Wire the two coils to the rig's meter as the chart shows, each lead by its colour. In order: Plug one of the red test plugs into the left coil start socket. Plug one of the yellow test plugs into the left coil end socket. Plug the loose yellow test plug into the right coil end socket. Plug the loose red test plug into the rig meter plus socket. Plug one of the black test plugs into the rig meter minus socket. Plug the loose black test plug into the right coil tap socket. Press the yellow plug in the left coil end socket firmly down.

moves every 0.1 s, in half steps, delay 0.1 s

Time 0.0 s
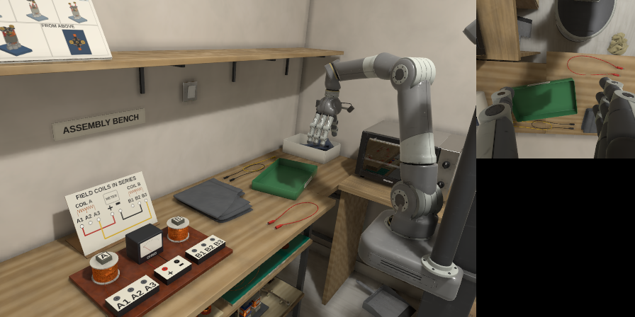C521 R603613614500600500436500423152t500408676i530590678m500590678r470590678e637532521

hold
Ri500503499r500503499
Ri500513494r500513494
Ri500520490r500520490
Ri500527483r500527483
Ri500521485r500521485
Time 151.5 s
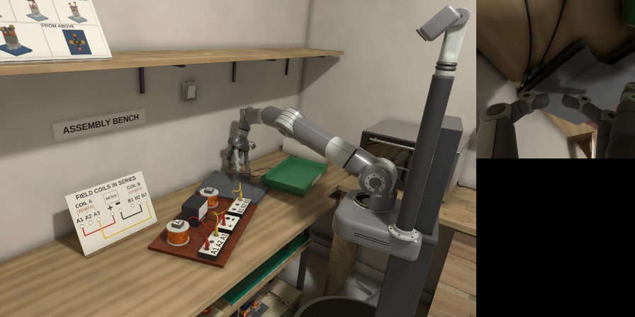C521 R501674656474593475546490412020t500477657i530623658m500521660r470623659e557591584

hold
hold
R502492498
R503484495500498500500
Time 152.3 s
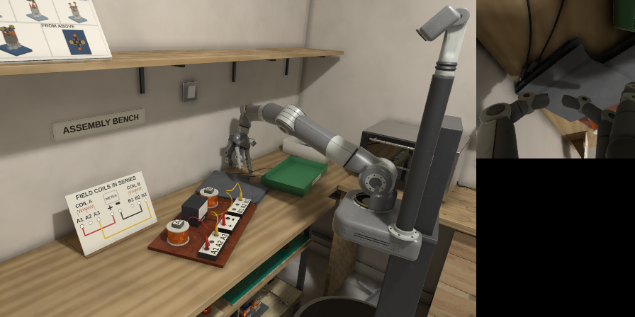C521 R502667653476594474554491416020t500477657i530623658m500521660r470623659e558585581

R497430442504454497500
R490430429504446497500
R486432415504442497500
R481440408506440499500
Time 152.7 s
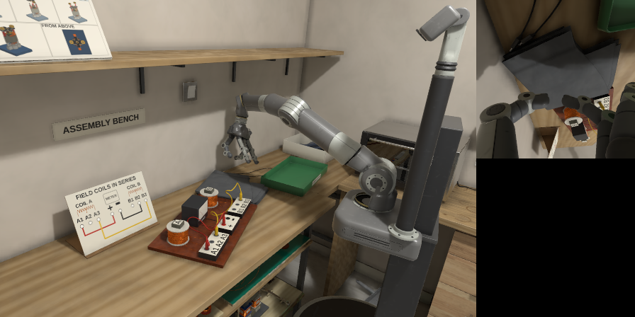C521 R501652639487595471581493441020t500477657i530623658m500521660r470623659e559575573

R476450405508440499500
R474458405510440498500
R473466407514442498500e496468424
R473474409518444499500
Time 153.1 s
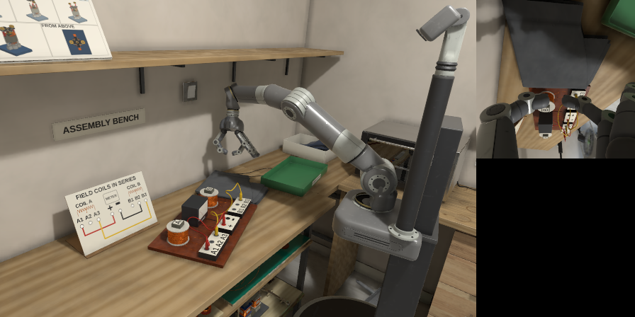C521 R497641619500597475598496482020t500477657i530623658m500521660r470623659e559566557

R473480411522444500500
R476482415525444504500
R476486417525446506500
R477490419524446510500
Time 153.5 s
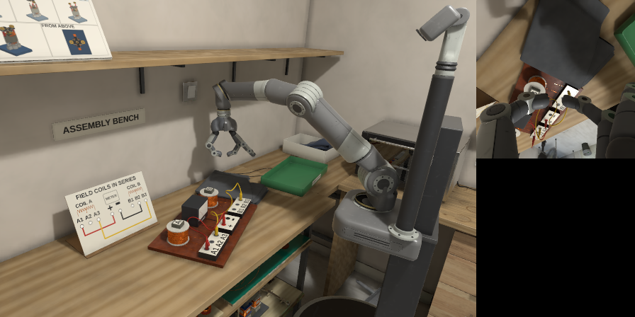C521 R491637600505600494597497525020t500477657i530623658m500521660r470623659e563556538

R475494419522446513500
R477494419523448515500
R476498417521448517500
R477502419519446519500
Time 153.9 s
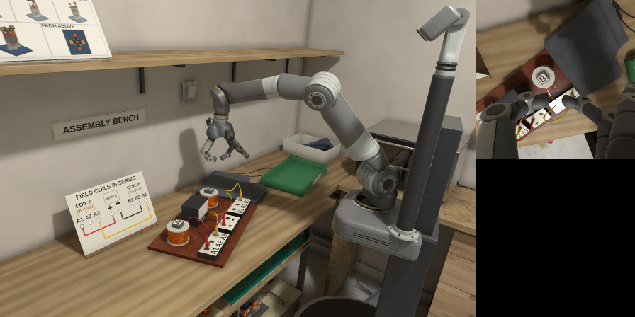C521 R485636582493599512578498562020t500477657i530623658m500521660r470623659e575546524

R477506421516448522500
R475510423514450522500
R476514425511456520500
R476516427507464517500
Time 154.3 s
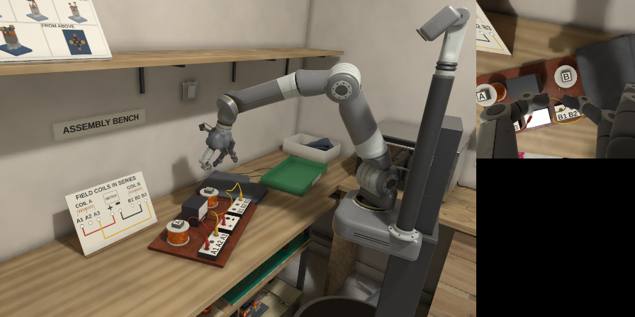C521 R479638564471594517548499588020t500477657i530623658m500521660r470623659e587540519

R477516433504474513500
R478516443502482510500
R482514454501490506500
R486512466
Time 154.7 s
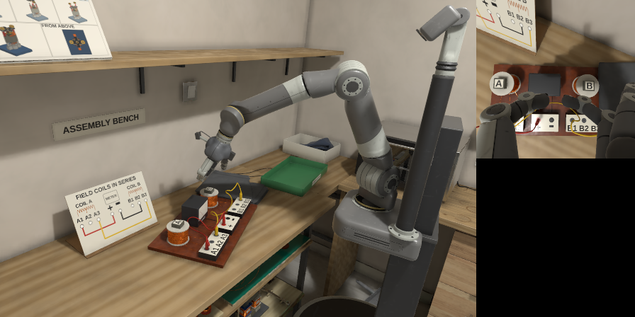C521 R474641550460591513531500595020t500477657i530623658m500521660r470623659e589539517

R490508477
R496506487
hold
R500500500
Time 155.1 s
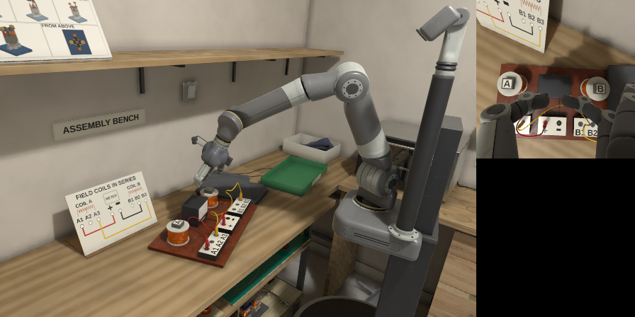C521 R472643545460591513530499595020t500477657i530623658m500521660r470623659e588540516

hold
hold
Rt500500501
Rt500492509i500497503m500507507r500498502
Rt500472519i500486510m500529518r500490508
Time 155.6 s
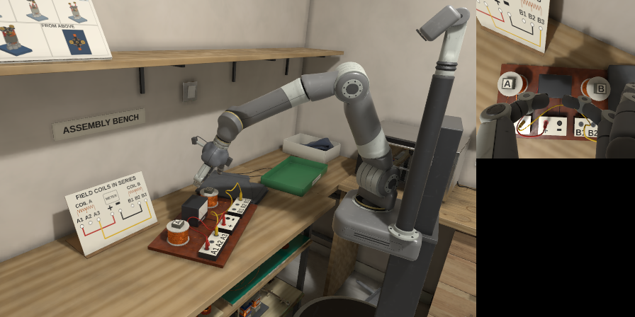C521 R472643545460591513531500595023t500476660i530622659m500522662r470623659e588540516

Rt500446520i500475516m500547519r500480514
Rt500444510i500478513m500554510r500473516
Rt500459501i500488506r500477512
Ri500498500
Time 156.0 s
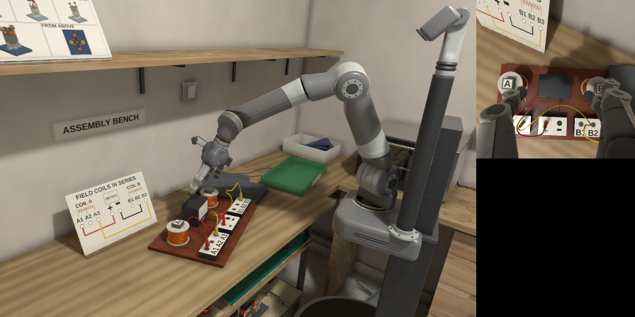C521 R472643545460591513531500595137t500419679i530592679m500580680r470596676e588540516

Rt500488497i500503497m500511498
Rt500494498i500504497
R500500500t500501498i500497497m500498499r500495500
R500506500t500511499i500490497m500489500r500488500
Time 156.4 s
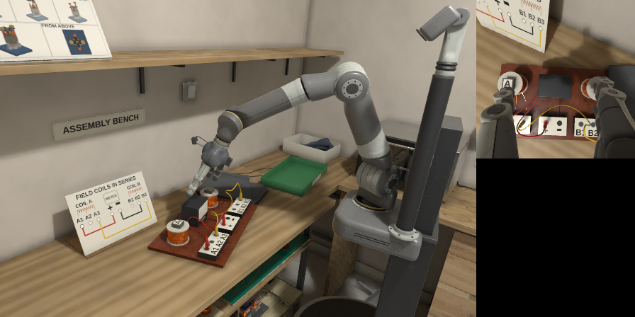C521 R472643545460591513531500595152t500409677i530588681m500588679r470589679e588540516

R498512500m500489499
R496522501t500510499i500495497m500490499r500490499
R494532501t500508499i500491499m500491499r500490499
R492542501500500502500t500507500i500496500m500495500r500496500
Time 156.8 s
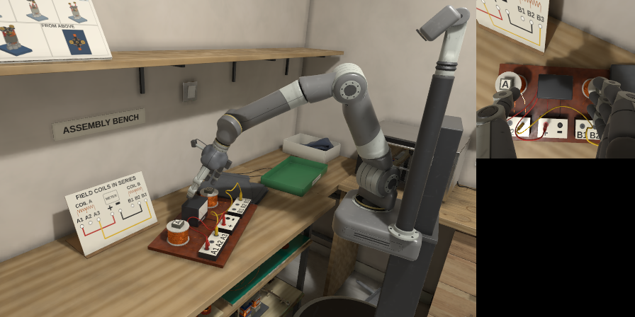C521 R471648545460591513531500595127t500422676i530575678m500573678r470574678e585541515

R492546501t500506500i500495500m500496500r500496500
R494544503t500498500
R494542503500502502500t500506502i500493501m500492501r500492501
R494538501t500502500i500498500m500499500r500499500
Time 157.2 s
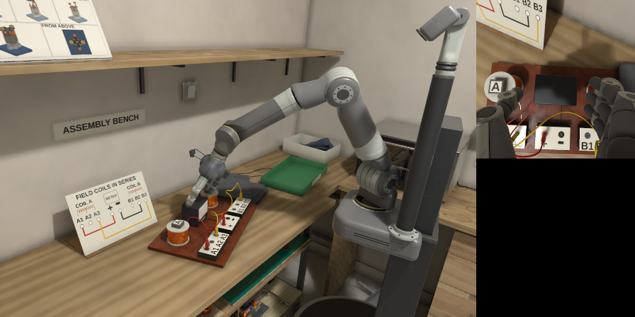C521 R469658546459590514531500595120t500425677i530570678m500568678r470569678e580545515

R494534501t500509501i500495501m500496501r500496501
R496530501t500500499i500501500m500503500r500502500
R496530501
R496528503
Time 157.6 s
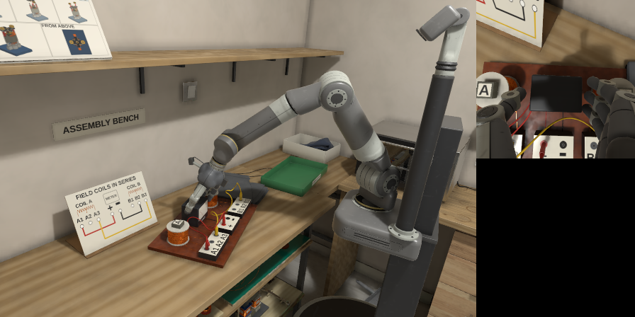C521 R468665546459590514531500595115t500429677i530568679m500568679r470568679e576548515

R496522503r500501499
R498516500
R500510500
hold
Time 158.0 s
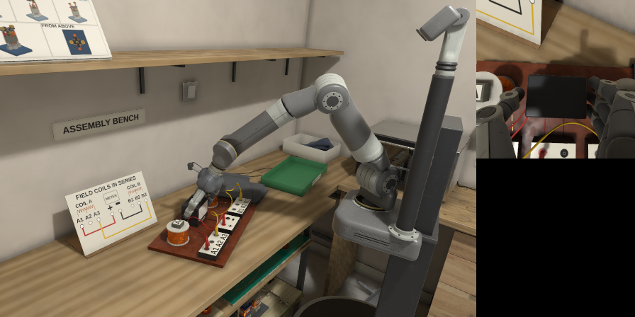C521 R468669546459590514531500595118t500428676i530569679m500569679r470569678e573549515

hold
hold
R500500500t500506500i500496500m500496500r500494501
Rr500494501
Rr500495500
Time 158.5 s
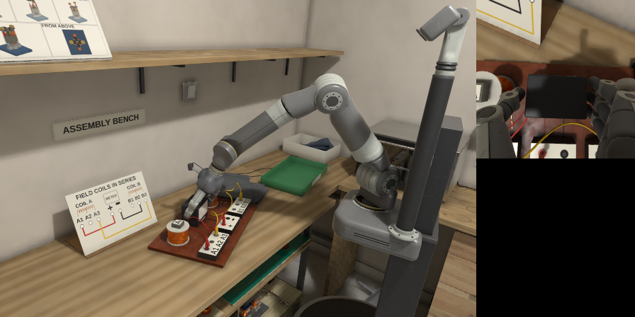C521 R468669546459590514531500595111t500432676i530566679m500566678r470565679e573549515

Ri500496500m500496500r500496500
Rm500496500r500496500
Rt500502500i500496500m500496500r500496500
Rt500503500i500496500m500496500r500496500
Rt500504500i500496500m500496500r500501500
Rt500504500i500496500m500496500
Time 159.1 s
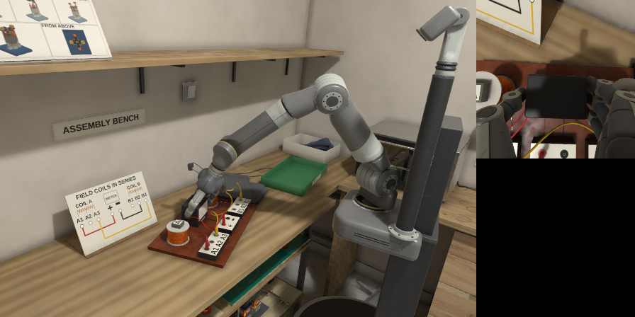C521 R468669546459590514531500595103t500435676i530561678m500561678r470560678e573549515

Rt500504500i500501500m500501500
Rt500504500m500501500
hold
Rt500503500
Rt500498500i500501500
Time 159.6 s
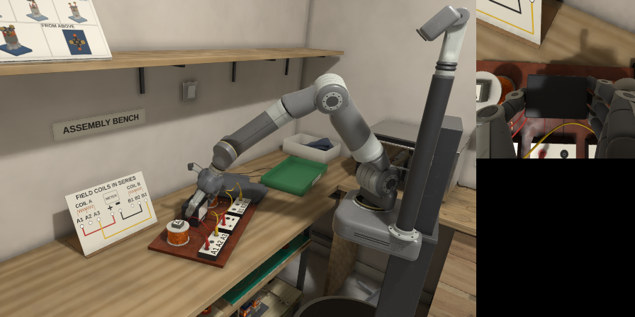C521 R468669546459590514531500595095t500442676i530560678m500560678r470560678e573549515

Rt500508500i500496500m500495500r500496500
Rt500519499i500490500m500490500r500490500
Rt500527498i500486500m500486500r500486500
Rm500486500
Rt500526497i500485500m500485500r500486500
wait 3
R499500496
R496500490
R495500481500502500500
R491500469500504500500
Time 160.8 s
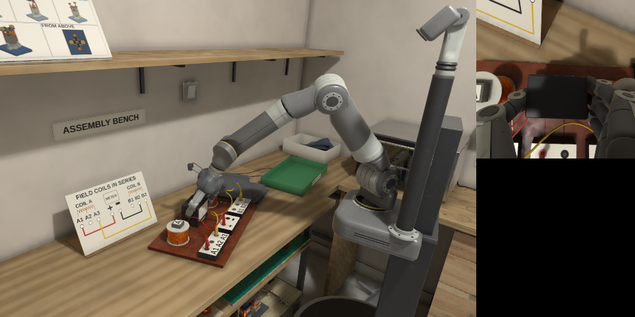C521 R467669546459590514532500595094t500443676i530560678m500560678r470561678e573550514

R487500456498506500500t500524497m500483499r500483499
R484498442498506500500m500482500r500483500
R480498428498508500500
R478498416498508500500
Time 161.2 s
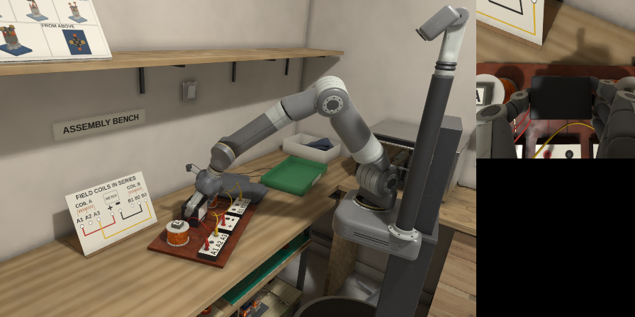C521 R466670543460590516535499594094t500452675i530568678m500569677r470570677e572552508

R477498407496508503500t500514498i500476500
R475496399496508503500m500471501
R475496397496506501500
R478496404496506501500
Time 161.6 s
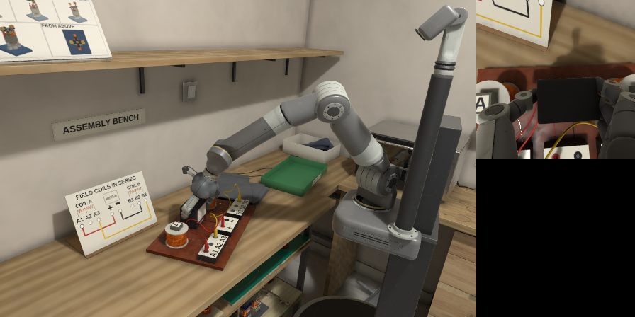C521 R463670536460590518539498592095t500459674i530575676m500578676r470580676e571555502

R482496416496508501500
R486496427
Rt500508499
hold
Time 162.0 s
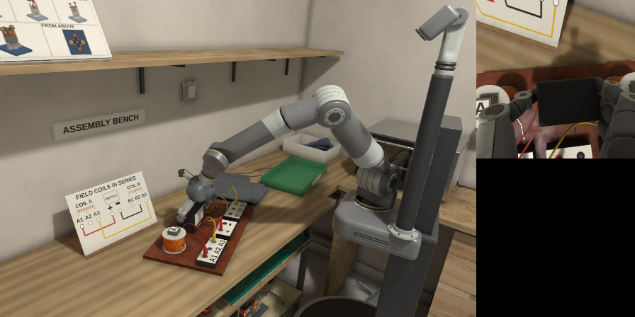C521 R461670531460590518540499592095t500459674i530574676m500577676r470581675e571557500

hold
R494496448
hold
R495498454
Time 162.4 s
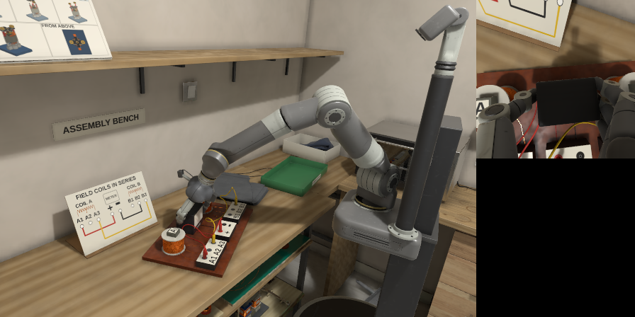C521 R461670529460590518539499592095t500458675i530573677m500576676r470580676e571556499

R495498456498508500500
hold
R494498461
R494498464
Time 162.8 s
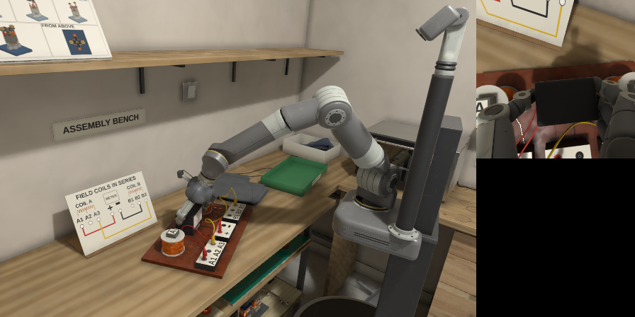C521 R461670528460590518539499592095t500456675i530571677m500574677r470578676e571557499

hold
hold
hold
hold
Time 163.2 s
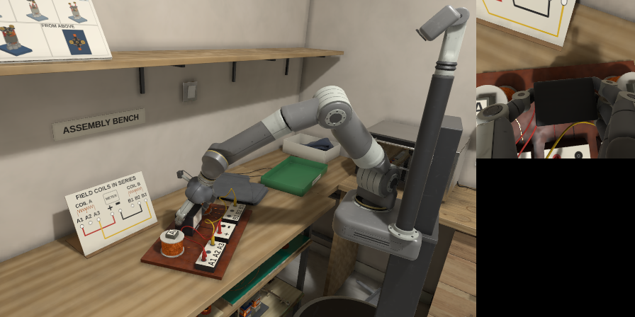C521 R461670528460590518539499592095t500454675i530569677m500572677r470576677e572557499

hold
hold
hold
R498498478498506500500t500512499i500482501m500479501r500478502
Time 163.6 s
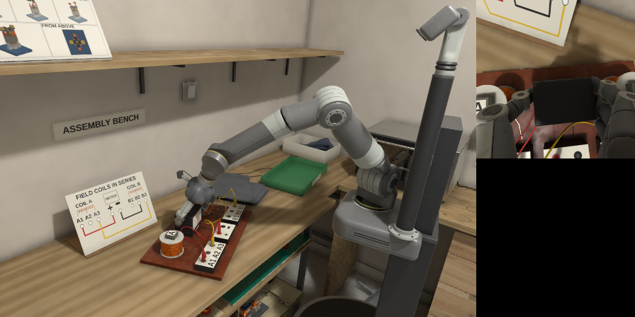C521 R461669527460590518539500592095t500453675i530567677m500571677r470575677e572557499

R501498482498504500500t500505500i500494501m500492501r500492501
R505498491500502500500t500501500i500501500m500501500r500502500
R508498501500498500500t500499500i500503500m500503500r500503500
R512498510500494500500t500498500i500504500m500504500r500504500
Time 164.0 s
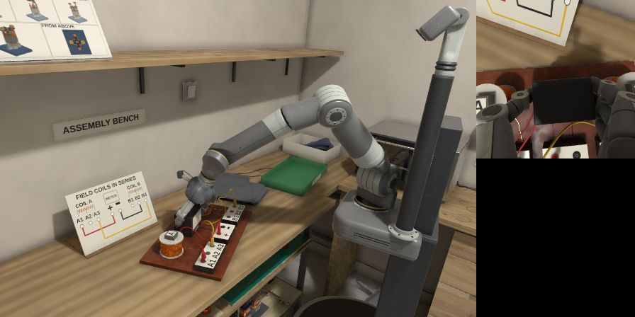C521 R461669526459590516537500593098t500451676i530569678m500572677r470576677e572555501

R513498520500494500500t500497500i500504500m500504500r500504500
R509500521500494500500t500481500i500510500m500509500r500509500
R507500517t500476499i500506500m500506501r500505501
R506500509t500477498i500501500m500501501r500500501
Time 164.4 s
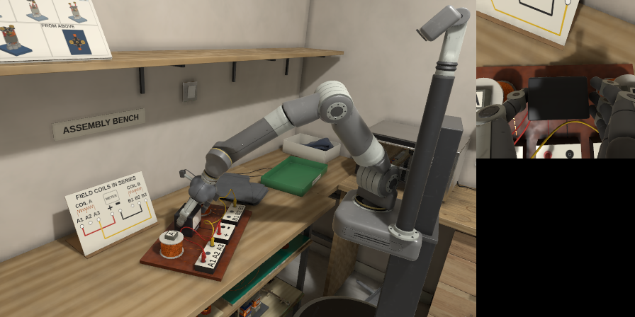C521 R463669529458590514532500595119t500437676i530576678m500580677r470584677e573553505

Rt500488499i500496500m500495501r500494501
Rt500499500i500495500m500493500r500493500
R500500498500498500500t500504501i500496500m500493500r500493500
Rr500493500
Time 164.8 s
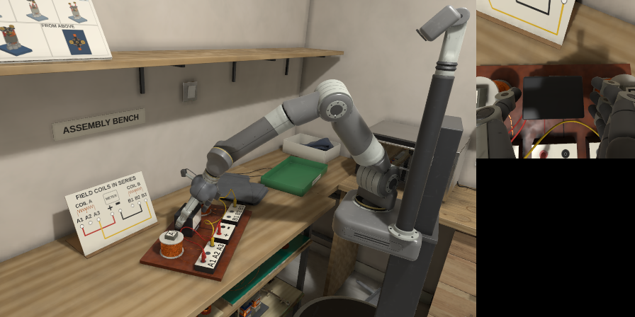C521 R463669530458590514532500595128t500423675i530573678m500575678r470578678e573553505

hold
hold
R500492500
R502484500500498498500
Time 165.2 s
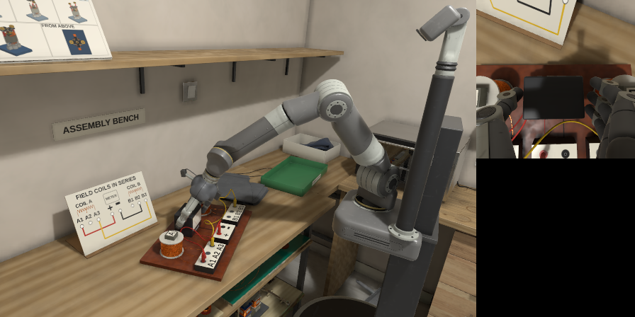C521 R463669530458590514532500595123t500426676i530572678m500572678r470572678e573552505

R502468502499496496500
R505454503499494494500r500499500
R511436506499488492500
R520422511498484488500
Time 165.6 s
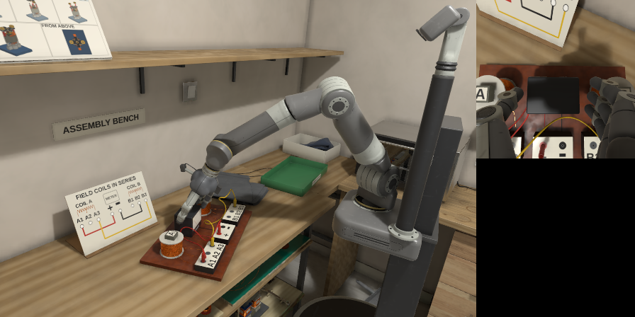C521 R464661530461591512528500596123t500426676i530572678m500572678r470572678e577548508

R532414519497478484500
R547416525497472482500
R562426534496468478500
R576438544498464476500
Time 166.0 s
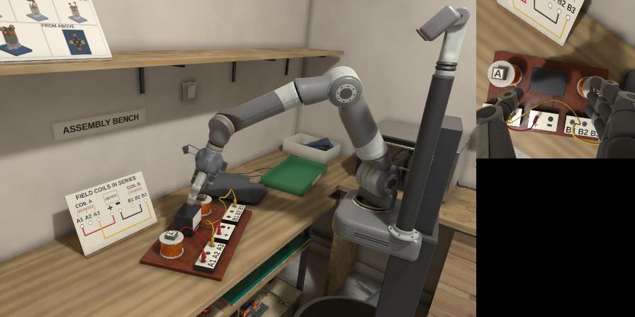C521 R473643535470595504509499600123t500426676i530572678m500572678r470572678e586540518

R588458553500458476500
R597474559502456475500
R599488563504454475500
R597500563506454475500
